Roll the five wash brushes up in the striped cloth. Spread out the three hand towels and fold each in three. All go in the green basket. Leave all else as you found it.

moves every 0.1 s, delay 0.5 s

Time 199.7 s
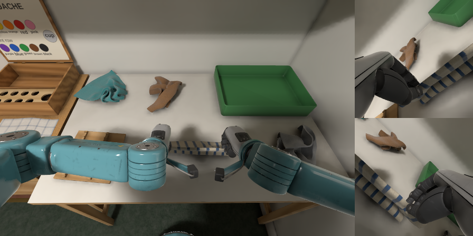C552 R539621307500599514499486599000t516546621i522556624m504555623e608592255 L491620308500599514501514401000t516457622i517444625m505448624e419583284 E500552

R500513491 L499514491
R500514492e502501495 L499515492
R500515492e501501495 L500515493
R499515493 L500516492
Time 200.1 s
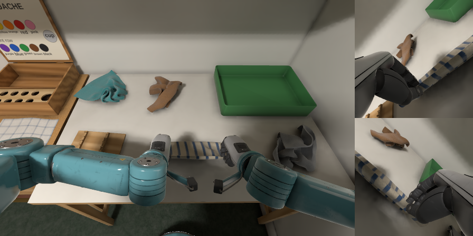C552 R539627303500599514499486599000t516546621i522556624m504555623e609594251 L491626304500599514500514401000t516457622i517444625m505448624e419586282 E500552

R500515493 L500515493
R500509496 L500510496
hold
hold
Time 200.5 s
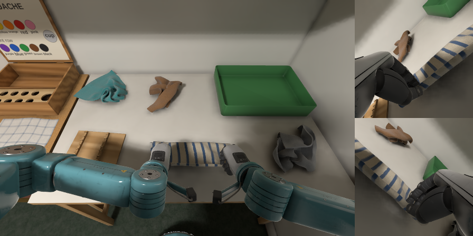C552 R539632299500599514499486599000t516546621i522556624m504555623e610594248 L491632300500599514501514401000t516457622i517444625m505448624e418589279 E500552

R500500500
hold
hold
hold
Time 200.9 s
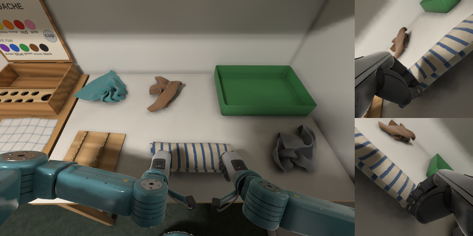C552 R539637297500599514499486599000t516546621i522556624m504555623e610595245 L491637298500599514501514401000t516457622i517444625m505448624e418592277 E500552

hold
L500499500
hold
hold
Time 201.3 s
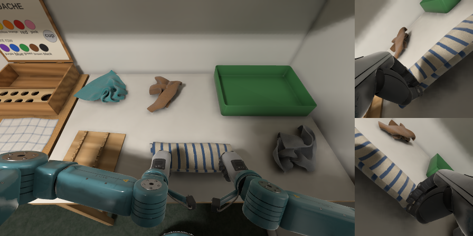C552 R539637297500599514499486599000t516546621i522556624m504555623e610595245 L491637298500599514500514401000t516457622i517444625m505448624e418592277 E500552

hold
R500504499 L500504500
R500508498501500500500 L500508499501500500500
R500510498 L499510498
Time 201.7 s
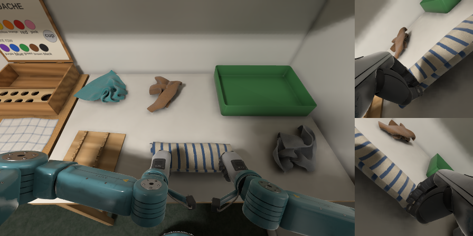C552 R539637297500599514499486599000t516546621i522556624m504555623e610595245 L491637298500599514501514401000t516457622i517444625m505448624e418592277 E500552

R500509499501500500500 L499510498501500500500e501501499
R500509499502500500500 L500509498502500500500
R500510499 L500509499
R500510498501500500500 L500510498501500500500
R500509498501500500500 L500509499
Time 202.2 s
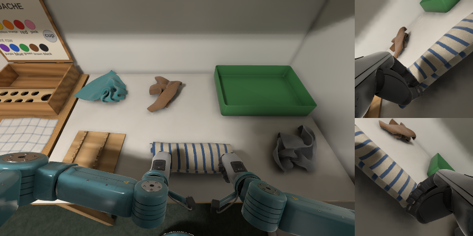C552 R539639297500599515499485599000t516546621i522556624m504555623e610595244 L491639298500599514501514401000t516457622i517444625m505448624e418592276 E500552

L500505499
hold
R500500500
hold
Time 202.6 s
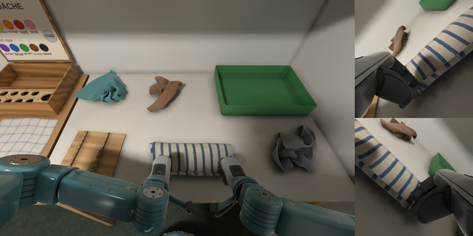C552 R538643296500599516499484599000t516546621i522556624m504555623e609596242 L491643297500599516501516401000t516457622i517444625m505448624e419593276 E500552

Rt502513495i498488496m500496499
Rt501508497i498491497m500498499 Lt502486494i503514494m500502499
Rt501506498i499493497m500499499 Lt500498500i503506498m499497501
Rt501502499i500495498m500501500 Lt499509502i503497500m499492502
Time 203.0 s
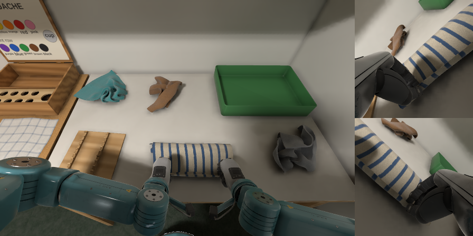C552 R538645296500599517499483598000t516546621i522556624m504555623e609597241 L491645297500599517501517401000t516457622i517444625m505448624e419594275 E500552

Rt501494502i500500499m500503501 Lt498510502i501496500m500491502
Rt500489503i500503501m500504502 Lt498510501i501495500m500494501
Rt500488503i500504501m500504501 Lt499504500i500497500m500498500
Lt500501500i500499500
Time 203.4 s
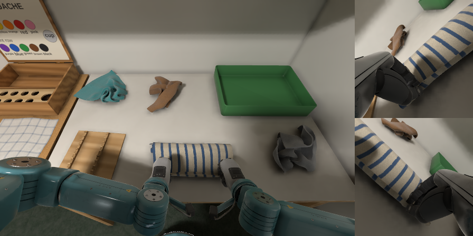C552 R538645296500599517499483599000t515546621i521556625m504555624e609597241 L491645297500599517501517401000t517457622i520444626m505448624e419594275 E500552

Ri500502500m500502500 Lt500502500i500498500m500498500
Rt500497500i500503500m500503500 Li500497500m500497500
hold
Li500499500
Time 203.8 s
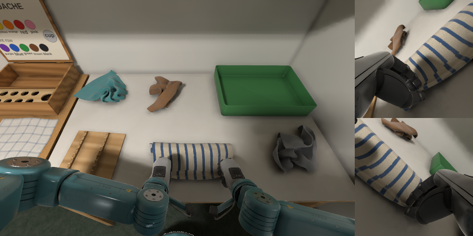C552 R538645296500599517499483599005t515538624i521558625m504559625e609597241 L491645297500599517501517401012t515467624i521440625m504439626e419594275 E500552

hold
hold
hold
hold
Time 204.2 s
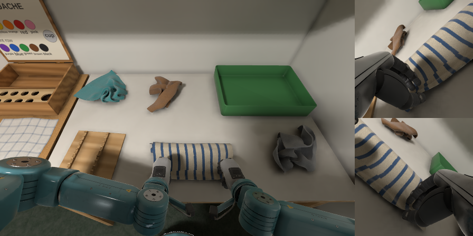C552 R538645296500599517499483599015t515532625i521562625m504562625e609597241 L491645297500599517501517401016t515469624i521437625m504437625e419594275 E500552

R500500496497500500500t500498500i500502500m500502500 L500500496498500500500t500502500i500499500m500499500
R500500492495500500500 L500500492495500500500t500503500i500497500m500497500
R500499492494500500500t501497500i500502500m500503500 L500500492494500500500
R500499493494500500500i500502500 L500499493494500500500t501502500
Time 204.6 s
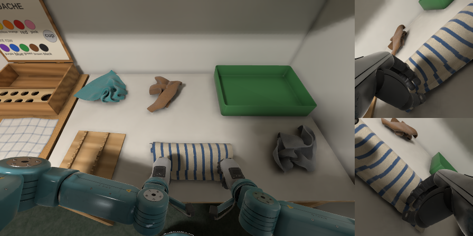C552 R538645296500599517499483599017t515531625i521563626m504563625e609597241 L491645297500599517501517401017t515469624i521437625m504437625e419594275 E500552

R500499496494500500500t500497500i500502500m500502500 L500499495494500501500t501502500i500498500m500498500
R500498498494500500500t500498500i500502500m500502500 L500498497494500500500t500503500i500498500m500498500
R500495500495500500500t500497500i500503500m500503500 L500496500495500500500t500503500i500497500m500497500
R500493500t500498500m500502500 L500493501
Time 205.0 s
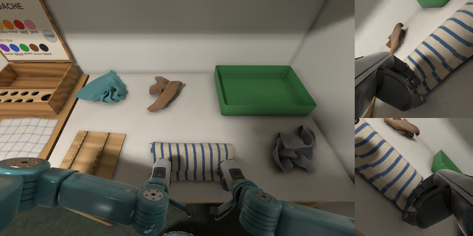C552 R538645293500599512499488599020t515529625i522565626m504565625e609597241 L491645295500599512501512401021t514471624i521435625m504435625e419594274 E500552

R500489501498500500500t500497500i500503500m500503500e501496508 L500489502498500500500t500503500i500497500m500497500
R500487503 L500486502
R500487504499500499500t500496500i500503500m500503500 L500486504499500500500t500503500i500497500m500497500e500493507
R500488504499500500500t500498500 L500488504499500500500e501493507
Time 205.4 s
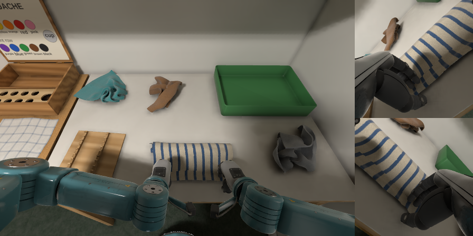C552 R538645292500600505499495600025t515527625i522567626m504567625e609596242 L491645293500600505501505400025t515473624i521433625m504433625e418594274 E500552

R499490506t500495500i500504500m500504500 L500491506500500499500t500504500i500496500m500496500
R499493508501500502500t500498500i500502500m500502500 L500493509501500498500t500503500i500498500m500498500
R497494512501500503500t500495500i500505500m500505500 L500494513501500498500t500505500i500495500m500495500
R496494516502500503500t500498500i499502500m500502500 L501494516501500497500t500502500i500498500m500498500
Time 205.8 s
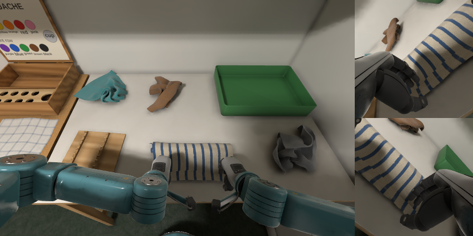C552 R539640292500600501499499600032t515524624i522570626m504570625e610595245 L491640293500600501501501400032t515477624i521429625m504429625e418593276 E500552

R494495520502500503500t500494500i499506500m500506500 L502495520502500497500t500506500i500495500m500495500
R493496523502500502500t500498500i500501500m500501500 L502496523502500497500t500502500i500498500m500498500
R492497526502500502500t500494500i500506500m500506500 L502497525502500498500t500506500i500494500m500494500e498492506
R492498526502500503500 L502498525502500498500e498492507
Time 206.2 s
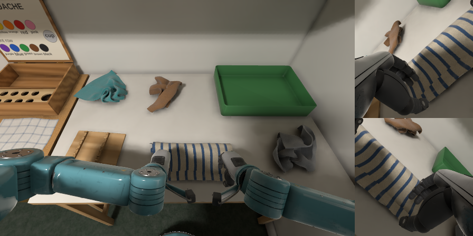C552 R538636295498600501499499600039t515520624i522574626m504574625e609594248 L491636297502600501501501400039t515480624i521426625m504426625e417590278 E500552

R496499516 L501499517
R499500506
hold
hold
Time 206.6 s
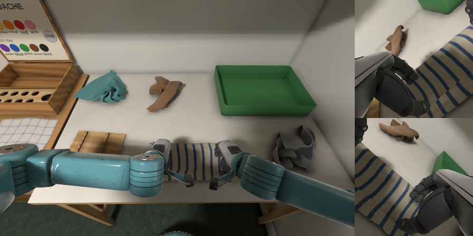C552 R536634303495600504499496600048t515516624i521578626m504579625e607595251 L492634304505600503501503400048t515485624i521422625m504421626e416588279 E500552

R500500499
hold
hold
R500500500 L501501499
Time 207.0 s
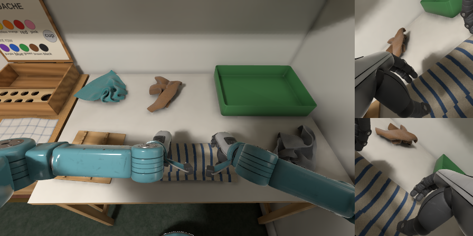C552 R533634310492600505499495600056t515512624i521583626m504583625e605595254 L492633311507600505501505400056t514489624i521417625m504417625e415586281 E500552

hold
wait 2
R496501509500500501500t501498500i500501500m500501500 L500501508500500498500t501502500i500499500m500499500
R492502517500500502500i500502500m500502500 L499502516500500497500i500498500
R491504520500500503500t500498500i500502500 L499503519500500497500t500502500m500498500
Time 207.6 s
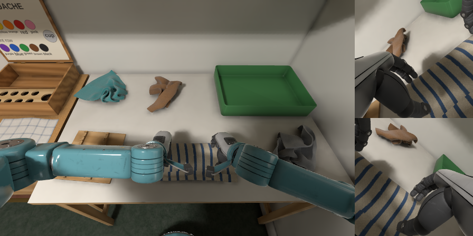C552 R533633310492600505499495600056t515511624i521583626m504583625e605595254 L492634311507600505501505400056t514489624i521417625m504417625e415586281 E500552

R492504520500500503500t500498500i500502500m500502500 L499504517t500502500i500498500
R493504517500500503500t500498500i500502500m500502500e494499510 L499504515500500498500t500502500m500498500
R494504514t500497500i500502500m500502500e495498508 L499504513500500497500t500502500i500498500m500498500
R496505511500500502500i500502500m500502500 L499505510501500497500t500502500
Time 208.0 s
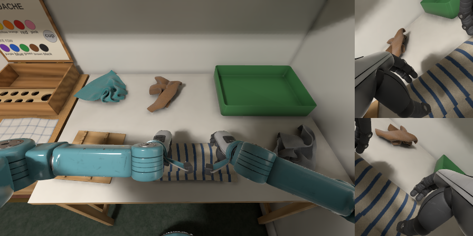C552 R532634313491599505499495600057t515511625i521583626m504583625e605595255 L493634313509600505501505400058t515489624i521417625m504417625e415586281 E500552

R497506507500500503500 L499506506501500497500
R499506503 L500507503
R500506501 L500507502
R500507501 L501507500
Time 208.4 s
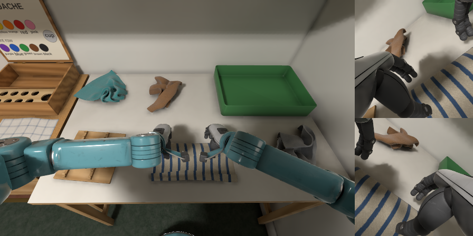C552 R529636320487599505499495600062t515508625i521586626m504586625e601595259 L492636320512599505501505400062t515492624i522415625m504415625e414585281 E500552

R500509501 L501508500
R500509500 L500509501
R500509500 L499509501
R500510501 L500510500e501501500
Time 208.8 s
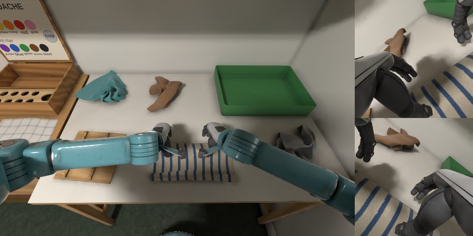C552 R528638323484599505499495600065t515507625i521587626m504587625e600596260 L492638323515599505501505400064t515493624i522414625m504414625e413585280 E500552

R500511500 L500511500
R500511500 L500511500
R500511500 L500510500
R500507500 L500507500
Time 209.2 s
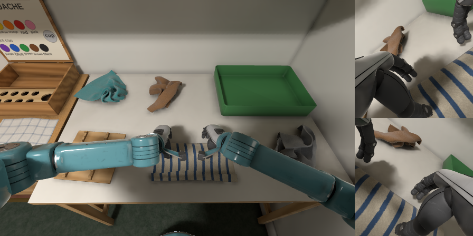C552 R528642323484599505499495600065t515507625i521587626m504587625e599597259 L492642323515599505501505400064t515493624i522414625m504414625e414587279 E500552

hold
hold
Rt500502500i500499500m500498500 Lt500497500i500502500m500502500
Rm500499500 Lt500496500m500501500
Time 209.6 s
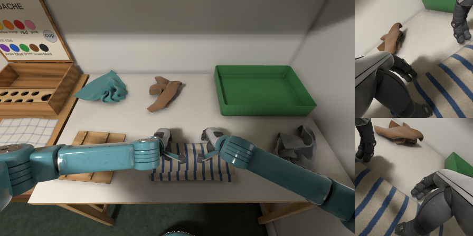C552 R528646323484599505500495600065t515507625i521587626m504587625e598598258 L492646323515599505501505400064t515493624i522414625m504414625e414588279 E500552

Rt500506500i500497500m500498500 L500501500500500500500t500498500m500502500
Rt500503500m500498500 Lt500496500i500502500
Rt500503500 Lt500499500i500501500
Rt500499500
Rt500501500i500498500m500498500 Lt500497500i500502500m500502500
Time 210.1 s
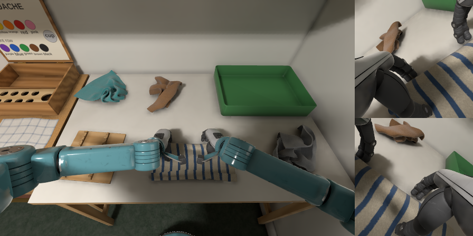C552 R528648323484599505500495600064t515507625i521587626m504586625e598598258 L492647323515599505501505400063t515492624i522414625m504414625e415588278 E500552

Ri500499500m500499500 Lm500501500
Rt500506500i500497500m500498500 Lt501493500i500504500m500502500
Rt499500500i500500499m501500500 Lt500499500i499500500m500501500
Rt500504500i500497500m500498500 Lt500496500i500503500m500502500
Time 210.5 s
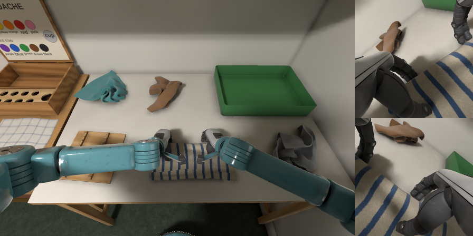C552 R528648323484599505500495600059t515510625i521584626m504584625e598598258 L493647323515599505501505400060t515491624i521416625m504416625e415588279 E500552

Rt500501500i500499500 Lt500492500i500505500m500504500
Rt500503500i500498500m500499500 Lt500489499i500507499m500504499
Rt500501500m500498500 Lt500490499i500507499m500505499
Rm500499500 Lt500492499i500506499m500505499
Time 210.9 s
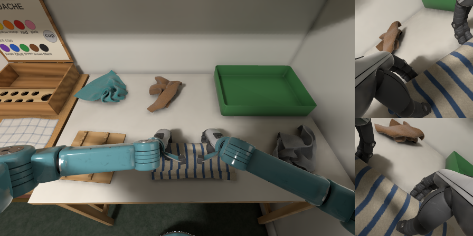C552 R528648323484599505500495600055t515513625i521582626m504583625e598598258 L492648323515599505501505400054t515488624i521419625m504417626e415588279 E500552

Rt500504500i500497500m500498500 Lt500497500
Rt500502500m500497500 Lt500499500i500502500m500503500
Rt500503500m500498500 Lt500501500
Rt500501500 Lt500499500i500502500
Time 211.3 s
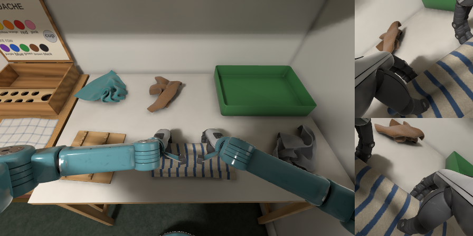C552 R528648323484599505500495600052t515514625i521580625m504582625e598598257 L492648323515599505501505400042t515480624i521424625m504421625e415588278 E500552

Lm500502500
Rt500504499i500497500m500498500
Rt500501500i500499500 Lt500499500
Rt500501500m500499500
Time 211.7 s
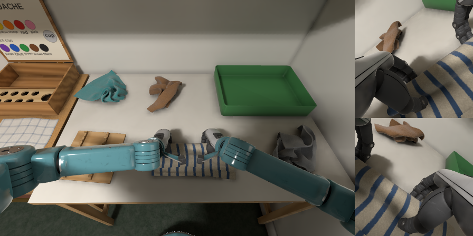C552 R528648323484599505500495600047t515516625i521578625m504579625e598598257 L492648323515599505501505400035t515477624i521427625m504425624e415588278 E500552

Rt500505500i500497500m500498500 Lt500501500i500501500
Rt500509498i500494499m500497499
Rt500511498i500493499m500496499
Rt500509498i500494499m500496499 Lt500499500
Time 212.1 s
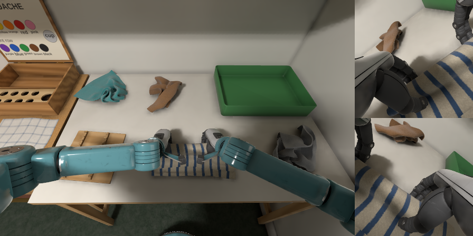C552 R528648323484599505500495600043t515519624i521576625m504577625e598598257 L492648323515599505501505400035t515477624i521428625m504427625e415588278 E500552

Lt500495500i500503500m500502500
Lt500491499i500506500m500503500
Rt501508499i500494499m500497500 Lt500490498i500506499
R500501500 Li500507499m500504499
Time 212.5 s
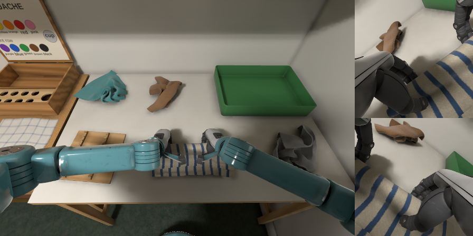C552 R528648323484599505500495600035t515523624i521573625m504575625e598598257 L492648323515599505501505400036t515478624i521428625m504427625e415588278 E500552

Lt501490498
Rt501508499i500494500m500497500
Ri500494499
Ri500493499
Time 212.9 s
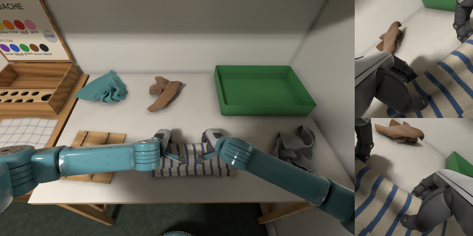C552 R528647323484599505500495600034t515524624i521572625m504573625e598598257 L492648323515599505501505400034t515477624i521429625m504427625e415588278 E500552

Rt501510498m500496499 L500502500
Li499506499m500504500
hold
Lm500504499
